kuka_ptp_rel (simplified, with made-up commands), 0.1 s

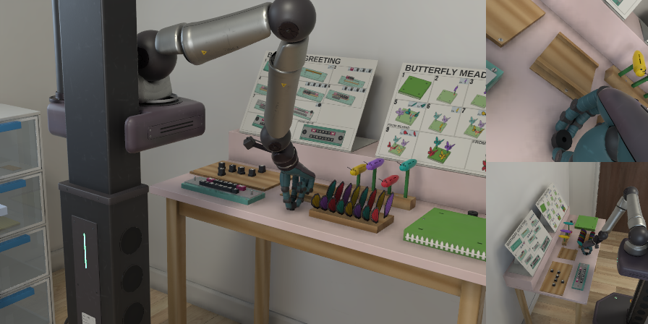R joints 77 74 33 119 -8 -24 -62, 393 -189 20, 0 0 -100, 100 0 0, 17, tips 14 29 124, 25 62 125, 7 61 125, -10 40 60, -21 40 54. Torso joints 770. Base. Camera -1005 -1055 589, 77 57 -27, 60 -80 2

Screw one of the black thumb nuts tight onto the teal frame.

GRIP(3.0)
